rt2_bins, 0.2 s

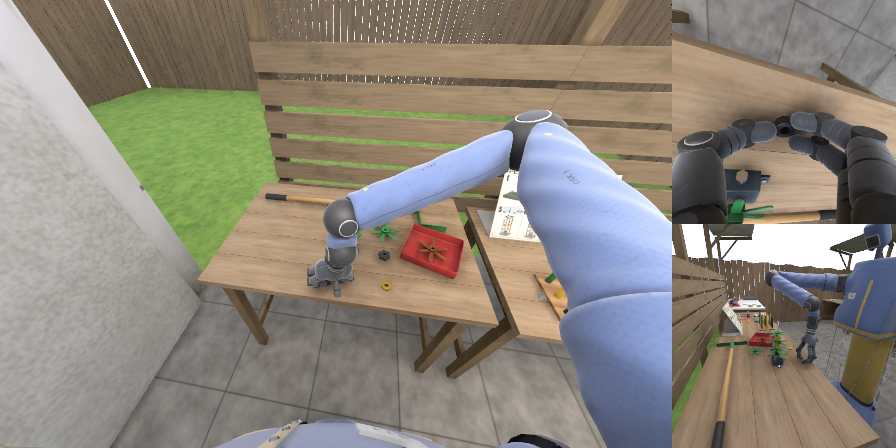R 571 36 10, 28 16 -95, -12 98 13, 15, tips 0 -21 159, 15 17 161, -15 17 161. Base. Head 1 43. Camera 139 -2 688, 73 2 -69, 2 -100 0

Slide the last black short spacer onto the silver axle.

0 128 128 137 128 128 129 255 128 128 128 128 128 128 128 128 128 128 128 128 128 128
